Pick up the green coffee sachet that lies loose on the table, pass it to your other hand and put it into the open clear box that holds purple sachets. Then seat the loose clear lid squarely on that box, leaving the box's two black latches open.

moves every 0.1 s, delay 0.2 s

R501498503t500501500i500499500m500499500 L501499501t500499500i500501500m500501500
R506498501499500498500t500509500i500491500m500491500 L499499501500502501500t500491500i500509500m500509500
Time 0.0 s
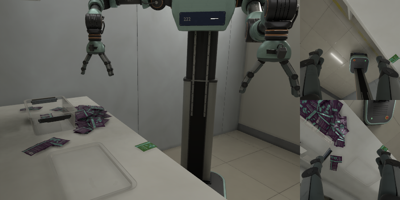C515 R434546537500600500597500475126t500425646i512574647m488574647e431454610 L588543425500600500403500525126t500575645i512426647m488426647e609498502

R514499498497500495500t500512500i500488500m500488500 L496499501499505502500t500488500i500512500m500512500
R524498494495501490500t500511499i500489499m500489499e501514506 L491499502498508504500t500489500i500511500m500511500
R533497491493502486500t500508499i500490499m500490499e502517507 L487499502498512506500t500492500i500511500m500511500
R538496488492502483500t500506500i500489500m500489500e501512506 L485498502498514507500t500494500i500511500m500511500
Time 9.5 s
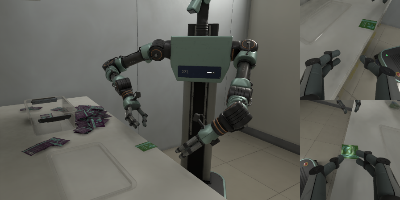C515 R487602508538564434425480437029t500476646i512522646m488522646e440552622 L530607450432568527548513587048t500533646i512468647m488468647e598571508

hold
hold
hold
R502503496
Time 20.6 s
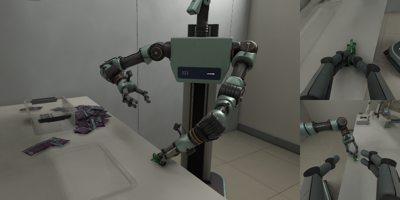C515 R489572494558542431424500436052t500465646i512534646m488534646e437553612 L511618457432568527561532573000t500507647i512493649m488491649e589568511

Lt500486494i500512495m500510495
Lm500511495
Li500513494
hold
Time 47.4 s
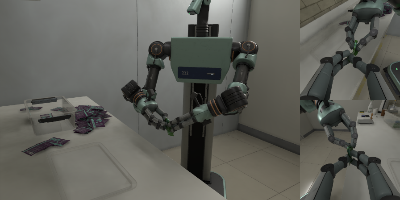C515 R512586466558542431424500436000t500495647i512509648m488507648e493599574 L520585456418551524542527587000t500505647i512492649m488492648e595577514

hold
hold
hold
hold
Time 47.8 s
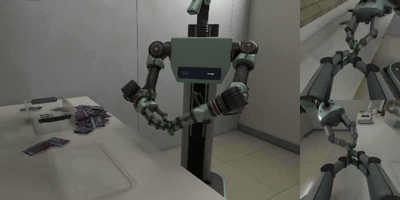C515 R512586466558542431424500436000t500495647i512509648m488507648e493599574 L520585456418551524542527587000t500505647i512492649m488492648e595577514

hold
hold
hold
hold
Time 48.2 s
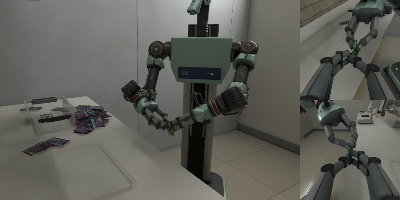C515 R512586466558542431424500436000t500495647i512509648m488507648e493599574 L520585456418551524542527587000t500505647i512492649m488492648e595577514

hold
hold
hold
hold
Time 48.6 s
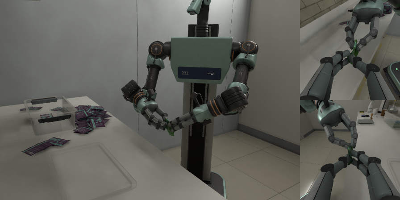C515 R512586466558542431424500436000t500495647i512509648m488507648e493599574 L520585456418551524542527587000t500505647i512492649m488492648e595577514

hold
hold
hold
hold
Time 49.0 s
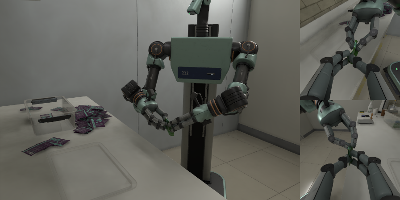C515 R512586466558542431424500436000t500495647i512509648m488507648e493599574 L520585456418551524542527587000t500505647i512492649m488492648e595577514

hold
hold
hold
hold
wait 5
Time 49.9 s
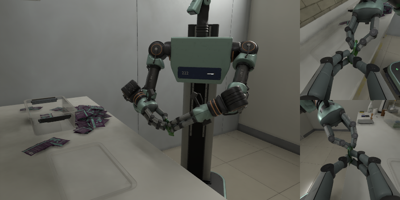C515 R512586466558542431424500436000t500495647i512508648m488507648e493599574 L520585456418551524542527587000t500505647i512492649m488492648e595577514

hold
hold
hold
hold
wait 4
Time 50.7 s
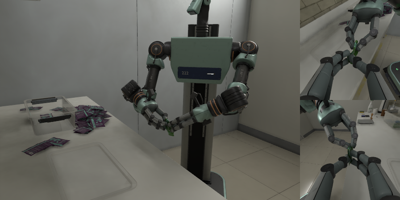C515 R512586466558542431424500436000t500495647i512508648m488507648e493599574 L520585456418551524542527587000t500505647i512492649m488492648e595577514

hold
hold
Lt500495497i500508496m500505497
Lt500504499i500500497m500497498
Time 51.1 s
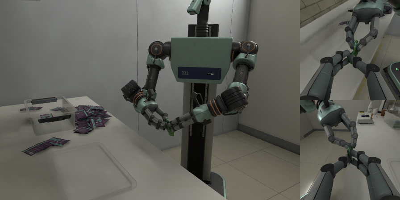C515 R512586466558542431424500436000t500495647i512508648m488507648e493599574 L520585456418551524542527587000t500505647i512492649m488492648e595577514

Lt500516500i500489498m500488499
Lt500520499i500484498m500485499
Lt500518499i500485499m500487499
Lt500508500m500493500
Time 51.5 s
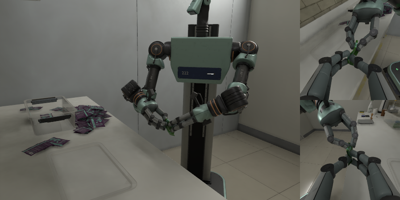C515 R512586466558542431424500436000t500495647i512508648m488507648e493599574 L520585456418551524542527587004t500510646i512490647m488488647e595577514

Lt500502500i500497500
hold
R498498502 L503497501
R494495506 L507495500
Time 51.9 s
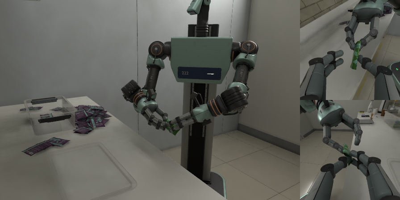C515 R512586465558542431424500436000t500495647i512508648m488507648e493599574 L520585456418551524542527587033t500526646i512476646m488476647e595577514

R488493512501500501500 L513492498
R482491517501499502500 L518489497
R473491519502497504500 L525488497
R461494518504495509500 L535491499
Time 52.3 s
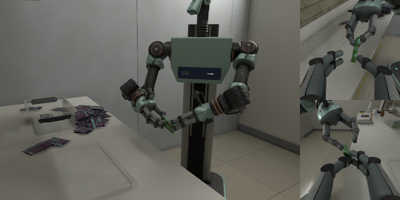C515 R509585468558543431424500436000t500495647i512508648m488507648e489599576 L523584455418551524542527587032t500525645i512476646m488476647e597577513

R453498516506494512500 L540496503
R449501514507494514500 L544501506
R450501514507494514500 L543504509
R450501515507494513500 L543505509
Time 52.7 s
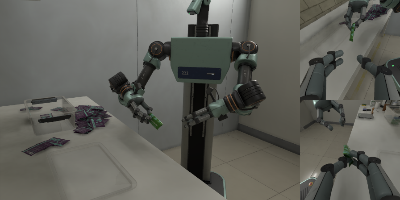C515 R494583475557553437428495431000t500495647i512508648m488508648e469591581 L536580455418552523542528587032t500525645i512476646m488476647e605579512

R450500517507494513500 L542505509
R451500518506494513500 L543505509
R452499519506494512500 L540505508
R451498521507495512500 L534504507
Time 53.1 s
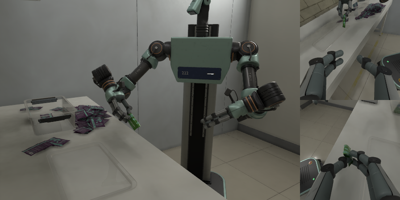C515 R472584482550569448436490424000t500495647i512508648m488508648e454580582 L554582458418552523542528587032t500525645i512476646m488476647e619585515

R452497522507495512500 L525503505
R454497524506495512500 L518502504
R453496525506495512500 L512501503
R454495526506495512500 L506500502
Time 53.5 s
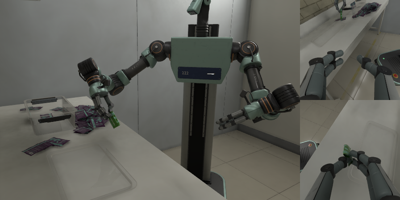C515 R454584489542580457443487419000t500495647i512508648m488508648e446570584 L567584460417551523542527587032t500525645i512476646m488476647e633587517

R455494526506495512500
R456494527506496511500
R456493528507496511500
R457492529507496511500
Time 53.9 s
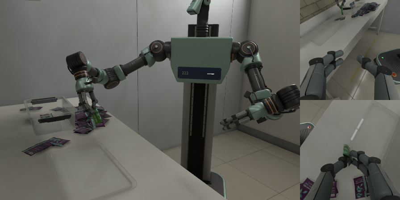C515 R432583501529590469453485413000t500495647i512508647m488508648e440561588 L571585461418551523542527587032t500525645i512476646m488476647e636587518

R457490530506496512500
R458491530506497511500
R459491530507497511500
R460492531507497510500
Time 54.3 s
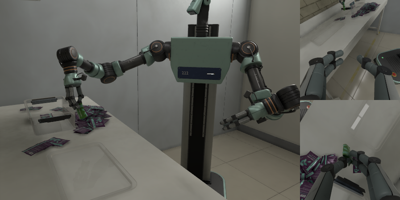C515 R413580513516596479460487409000t500495647i512508647m488508648e436554591 L571585461418551524542527587032t500525645i512476646m488476647e636587518

R459492532507497510500
R459494533507497510500
R460496533507497510500
R460499533507497510500
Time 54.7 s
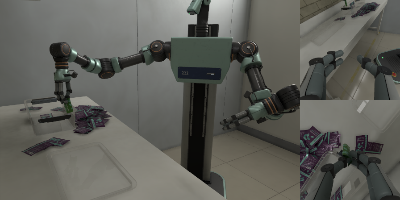C515 R395577526503599489466491406000t500495647i512508647m488507648e434548594 L571585461418551524542527587032t500525645i512476646m488476647e636587518

R461505532508497510500
R464515530508497509500
R469527525506497507500
R479539516503498504500
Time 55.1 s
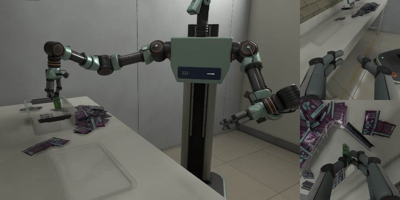C515 R377577539490600499471496404000t500495647i512507647m488507648e433544597 L571585461418551524542527587032t500525645i512476646m488476647e636587518

R487545509
R492543504
R495534502500500501500
R497526502
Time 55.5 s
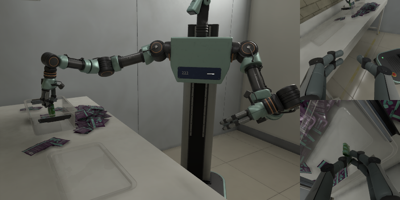C515 R367593547484599504474500403000t500494647i512507647m488507648e434548598 L571585461418551524542527587032t500525645i512476646m488476647e636587518

R498519502
R499513502
R500508501
R501503501
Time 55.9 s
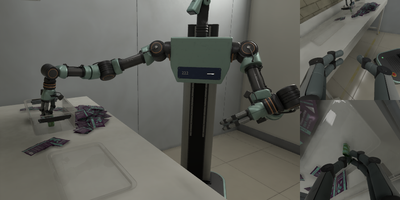C515 R364605548484599505474500403000t500494647i512507647m488507648e436552595 L571585461418551524542527587032t500525645i512476646m488476647e636587518

hold
hold
hold
hold
